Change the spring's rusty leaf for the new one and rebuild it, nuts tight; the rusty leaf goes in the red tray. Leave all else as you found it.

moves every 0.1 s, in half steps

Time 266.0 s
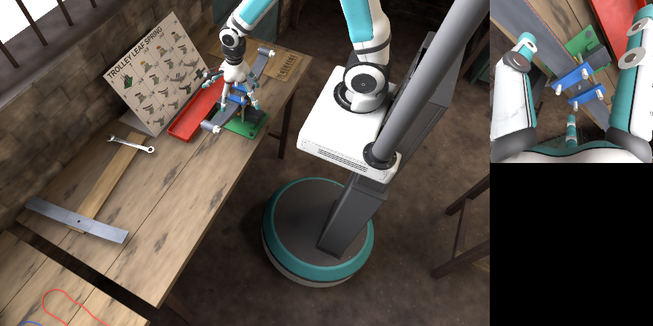C557 R487720471500600500547500588158t500411647i611464631m552572647r447572647l390464632e547579448

hold
R504492501t500510500m498497500r502497500
R505482502t500513500m495494500r504495500
R506474504t500512500m494492500r506492500
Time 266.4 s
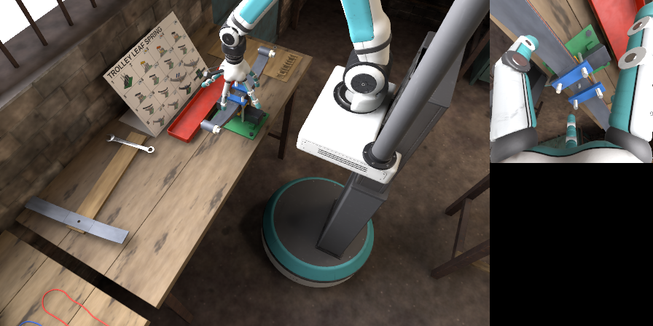C557 R487718471500600500547500588153t500418647i611464631m551570647r449570647l388464630e548578447

R505472502t500508500m494491500r506492500
R505478502t500506500m494491500r506492500
Rm494491500r506492500
Rt500504500m493491500r506492500
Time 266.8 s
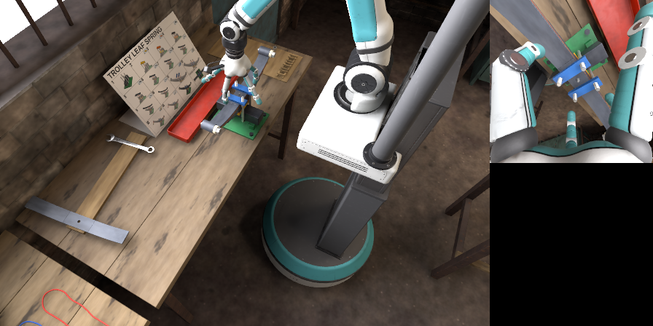C557 R487714472500600500547500588130t500428647i611464631m543559647r456560647l388464630e551577446

Rt500505500m493491500r506492500
Rt500506500m493491500r506492500
Rt500507500m493491500r506492500
Rt500507500m493491500r506492500
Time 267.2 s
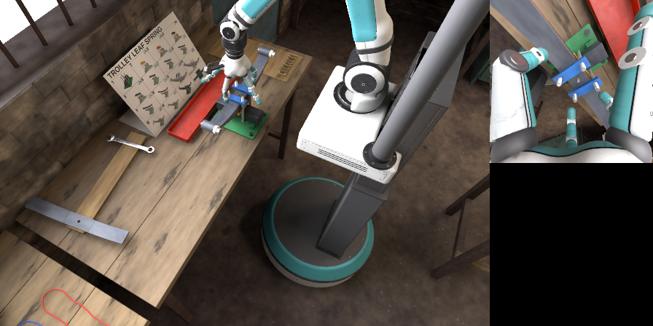C557 R487714472500600500547500588109t500434647i611464631m535548647r463550647l388464630e551577446

Rt500508500m493490500r506491500
Rt500508500m493490500r507491500
Rt500508500m493490500r507491500
Rt500508500m493490500r507491500
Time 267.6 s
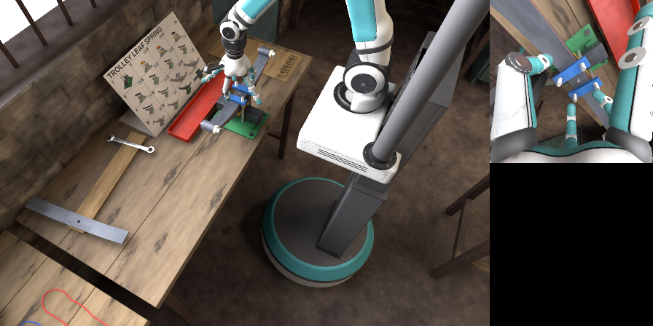C557 R487714472500600500547500588085t500444647i611464631m527537647r471540647l388464630e551577446

Rt500509500m493490500r507490500
Rt500510500m493490500r507490500
Rt500511500m493491500r507490500
Rt500511499m497495499r505493499
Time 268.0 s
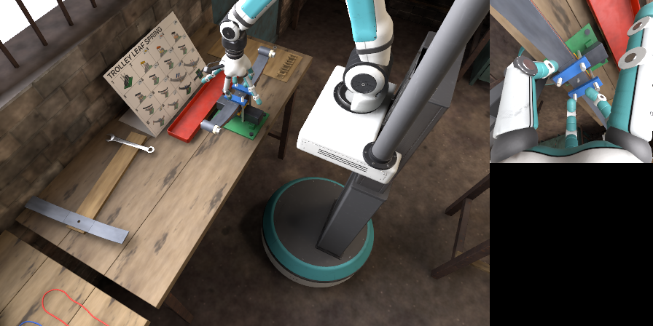C557 R487714472500600500547500588059t500455647i611464631m519526647r479529647l388464630e551577446

Rt500511499m497496499r504494499
Rt500511500m499498500r503496500
Rt500503500m499499500r501499500
Rt500503498i500500499m497496498r504495498l500499500
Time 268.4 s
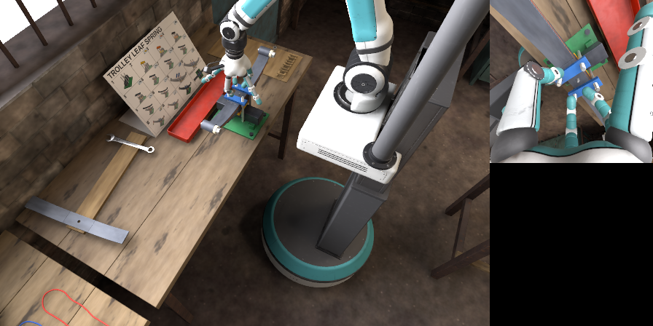C557 R487714472500600500547500588044t500468647i611464631m516523647r483524647l388464630e551577446

Rt500501500i502500498m500499500r501499500l499499499
Rt500504500m500501500
Rt500502501i503499497m501502501
Rt500504501
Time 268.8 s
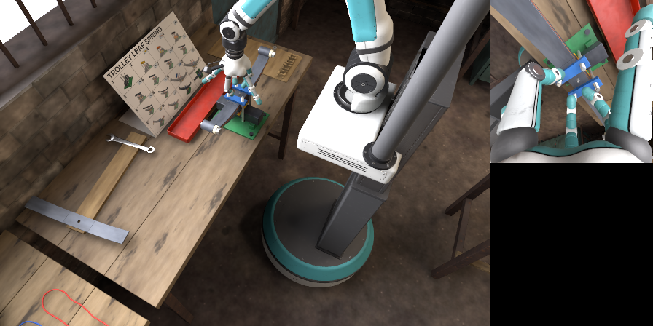C557 R487714472500600500547500588041t500470646i610465632m516522646r484522647l388463630e551577446

Rt500504499i502499498m497496499r503496498l501500500
Rt500501500i503499497m501500500r500500499l499500499
Rt500501500i504499496m501501500l499500499
Rt500499501r499502501
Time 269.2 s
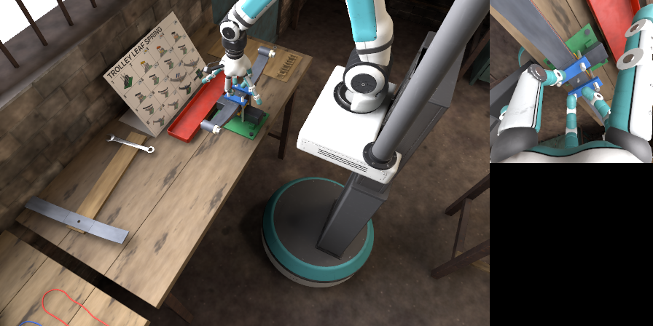C557 R487714472500600500547500588038t500472646i610464632m516522646r484522646l387463629e551577446

R502508499r499501501
R502522499i502499497
R503534501
R503540501
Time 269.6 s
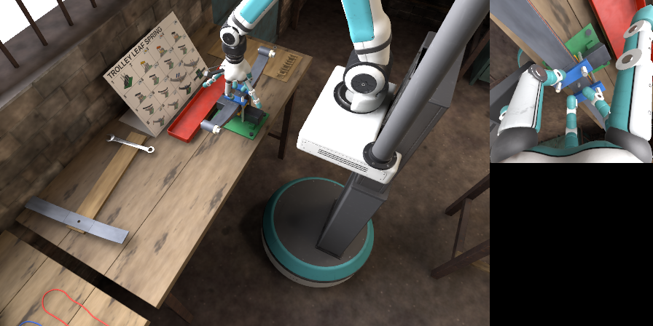C557 R487720472500600500547500588040t500472647i609465633m517523646r484523647l387463629e548578448

R503540501i502499498
R503534501i502499498
R504522501
R503508501
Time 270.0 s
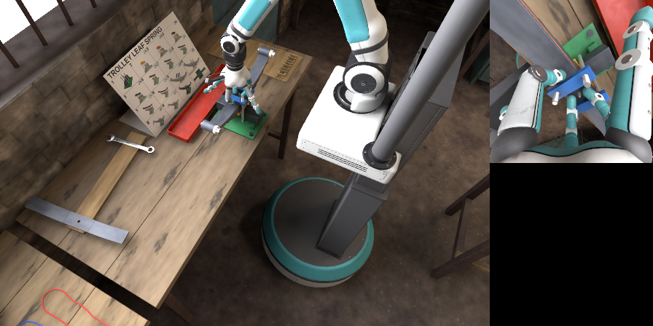C557 R487727472500600500547500588040t500472647i608465633m517523646r484522647l387463629e542581450

Ri504499496
hold
Rt500501500i505499496
Rt500504500m498498500r502497500
R504502501502500499500t500508500m496495500r504494500
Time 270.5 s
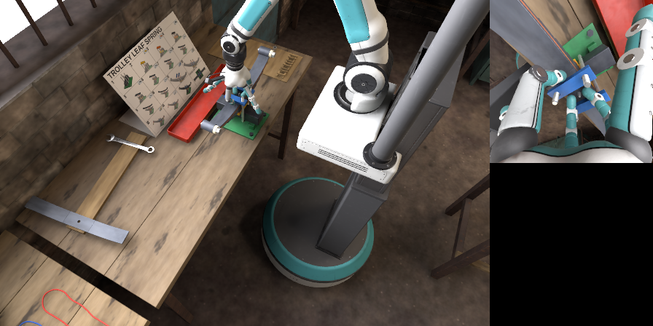C557 R487727472500600500547500588037t500474647i610464632m516522646r484521647l387463629e542581450

Rt500510500m494492500r506491500
Rt500506500i502499498m493491500r506491500
Rt500499500m497496500r503496500
Rt500503499m500499500
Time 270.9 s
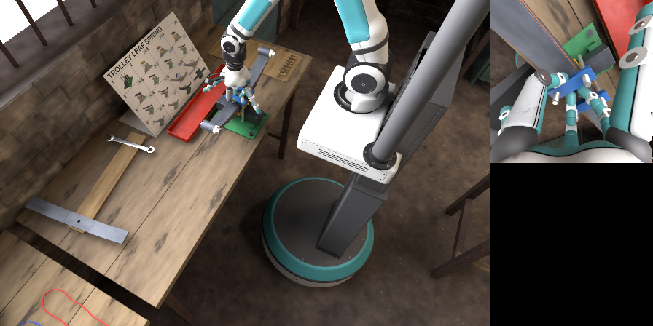C557 R487726472500600500547500588024t500478648i612464630m511516647r488515647l387463629e542581450

Rt500509496i499500500m498497497r504496497l503501502
Ri497501502m498496497r504496497l505502505
Ri497501503m498497497l506502505
Ri499500501m498497498
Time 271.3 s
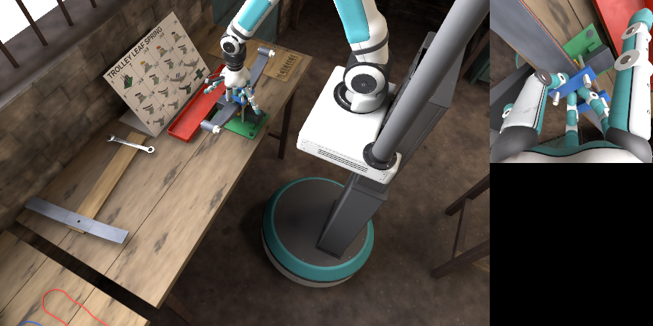C557 R487727472500600500547500589023t500479647i607465635m510515646r490515647l392465633e542581450

R505502502
Rt500509496i499500500m498496499r503494497l505501503
R505496502t500510495i498501501m498495498r503493496l505502504
R505488502
R503474501t500512494i494502504m497494496r504492495l504501503
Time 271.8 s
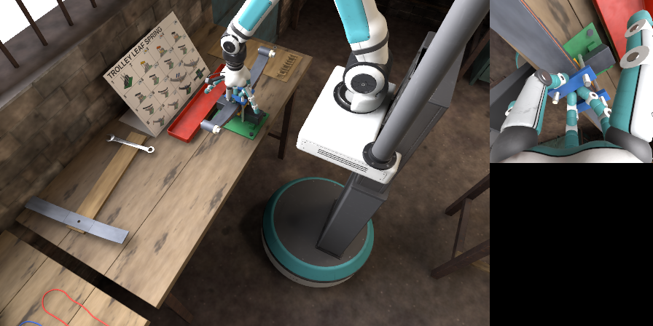C557 R487726472500600500547500588022t500479647i605466635m510515646r490515647l398467638e543581450

R503464501t500513494i494502504m497493496r504492495l505501503
R503464501
R503466501t500514493i494502504m497492496r505490495l505502503
R503474501t500515492i495502503m496492496l504502503
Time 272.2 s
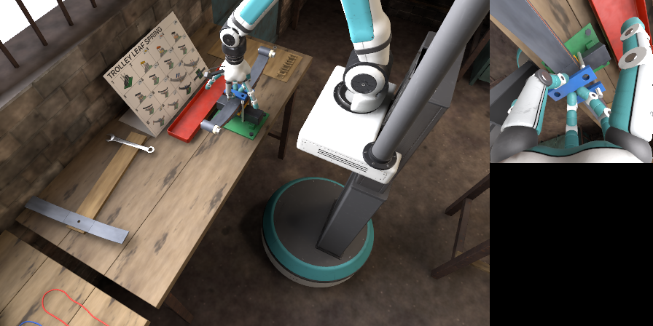C557 R487719472500600500547499588021t500480647i599468639m510515645r490515646l402468641e548578447

Rt500516491i495502503m496491495r505489494l505502503
R503496501i494502503m495490495r505488493l504501502
hold
Rt500516491i495501503r505487493l503501502
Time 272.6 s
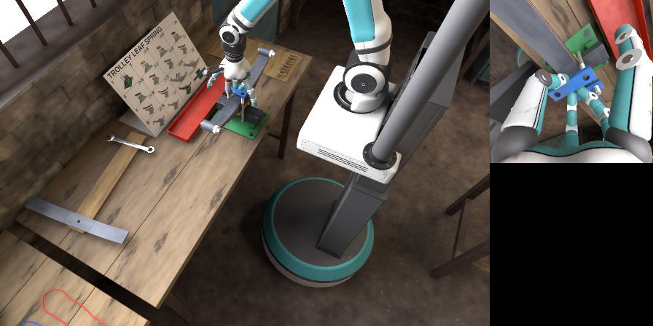C557 R487717472500600501547499588021t500480647i593470643m509515646r490515646l408470643e549578447

R504488505
R503472509
R503464535
R502468569
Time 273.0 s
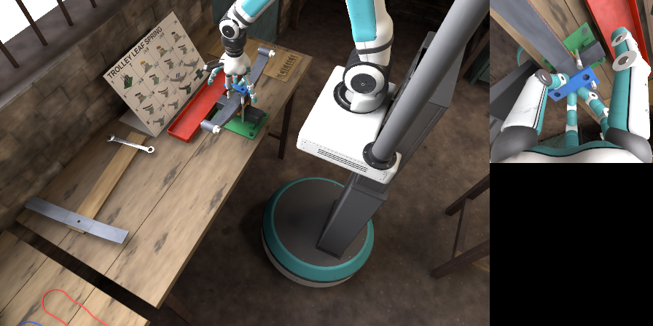C557 R487713475500600501547499589021t500480647i590471645m509515646r490515646l409471645e552577447

R503478596
R503488607i499500500m497489494
R501494609
R503496609
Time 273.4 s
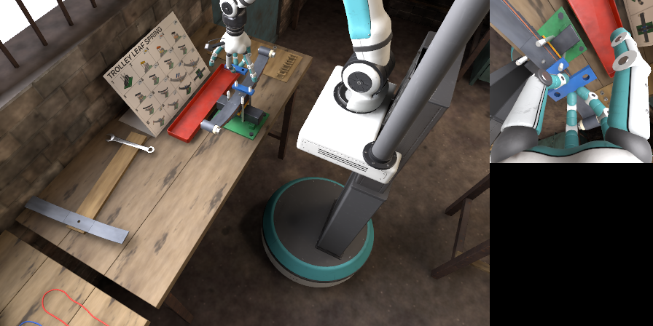C557 R487710498500600500547500588020t500480647i589471645m509515645r490515646l409471645e550579455

R503496609
R503498609
R503498609
R503498609
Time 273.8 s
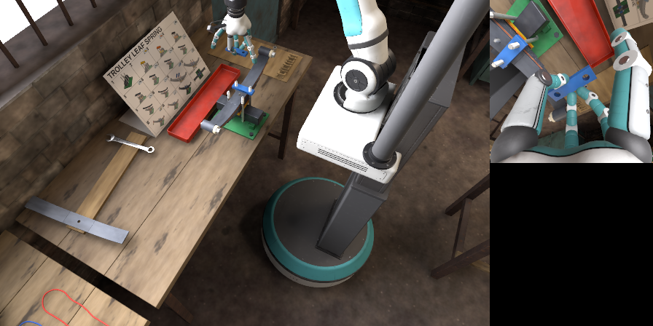C557 R488710522500600500547500589021t500480647i589471645m509515645r490515646l409471645e547585467

R503498609t500517491r504487493
R501498609
R501496609
R503496607
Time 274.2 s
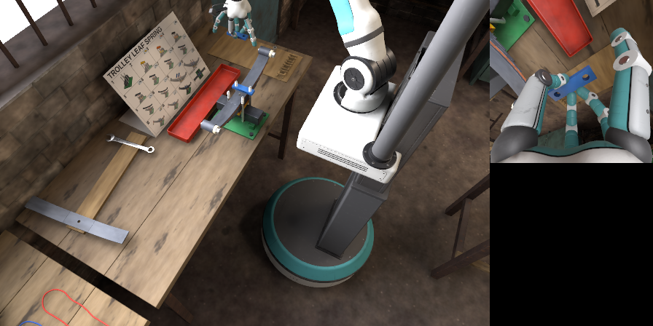C557 R488710546501600500547500589021t500480647i589471645m509515645r490515646l409471645e543594480

R503500607
R503504607
R501520603
R503540594
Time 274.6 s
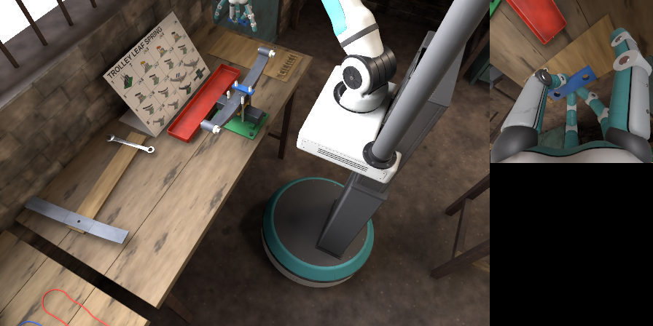C557 R488712570500600500547500588021t500480647i589471645m509515645r490515646l409471645e541608494

R502566573
R500588549
R500600525m498489495r503487493
R501604508
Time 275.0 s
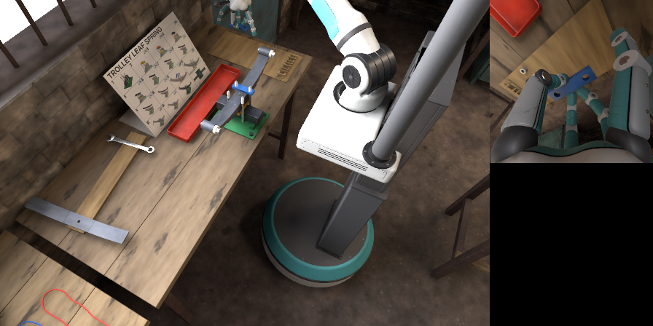C557 R488730583501600500547500588021t500480647i589471645m509515645r490514646l410471645e538626504

R502604499
R501602496
R501584496
R501562496
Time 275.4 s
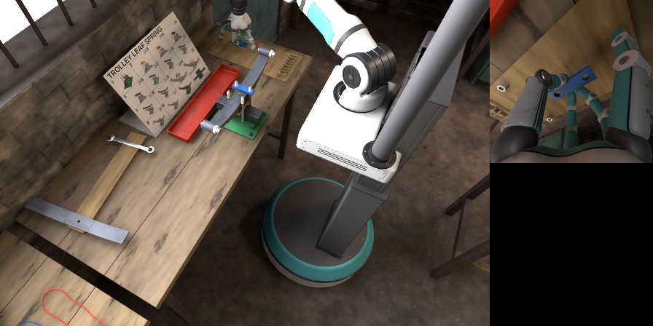C557 R488752583501600500547500588021t500480647i589471645m509515645r490514646l410471645e536640507

R501540497
R501530497
R501516497
R501504497
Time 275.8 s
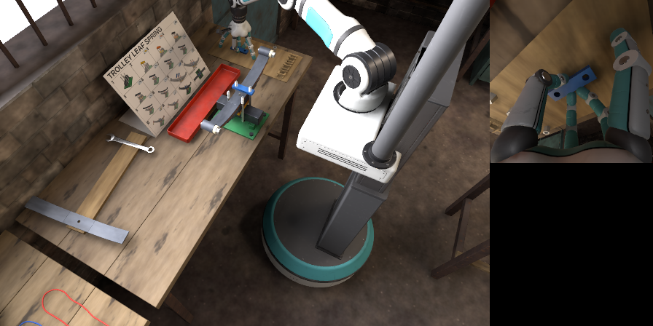C557 R488760583500600500547500588021t500480647i589471645m509515645r490514646l410471645e535645508

R501498497
hold
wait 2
Rt500518490m499489495r502487494
R501496496
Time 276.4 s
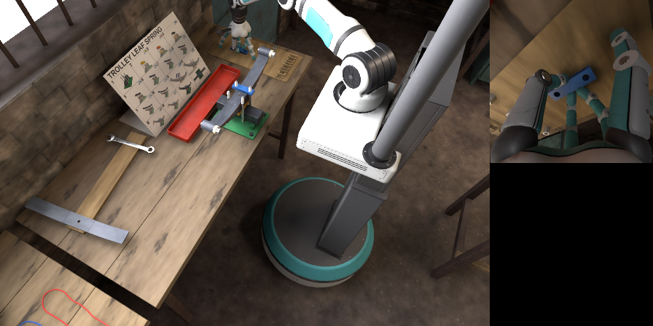C557 R488760583500600500547500588021t500480647i589471645m509515645r490514646l410471645e535645508

R500496494
hold
hold
Rt500517490m497491495r504489494
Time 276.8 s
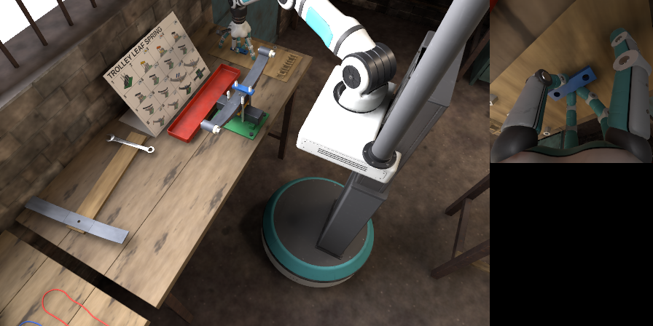C557 R488760582500600500547499588021t500480647i589471645m509515645r490514646l410471645e535645508

Rt500508496m499495498r501494498
R502498499500498500500t500499500m501500500r499500500
hold
R501496497500502500500m501501500r499500500
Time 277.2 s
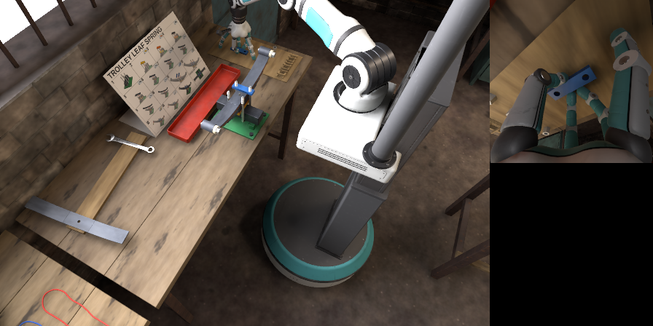C557 R488760583500600500546500589024t500478648i589471645m510516646r489516647l410471645e535645508

Rt500500499r499501500
Rt500499500m501501500
Rt500495499i503499499m504504500r496505499l497499499
Rt500493499i512496493m505506500r495506499l488496493
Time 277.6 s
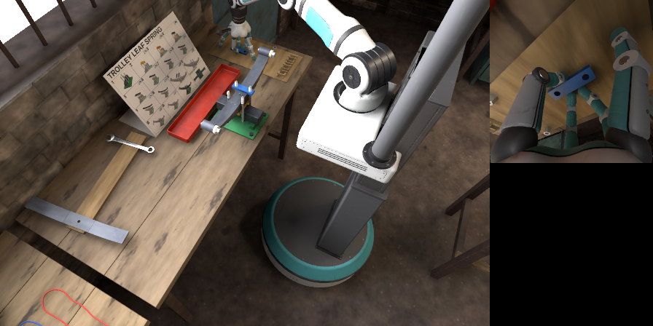C557 R488760582500600500547500588030t500475647i591470644m512518646r487518646l407470644e535645508

Rt500495500i513496492m505505501r496505500l484495489
Rt500498500i513496492
R501486497i511497492l492497493
R501468497t500501500i509497494l492497493
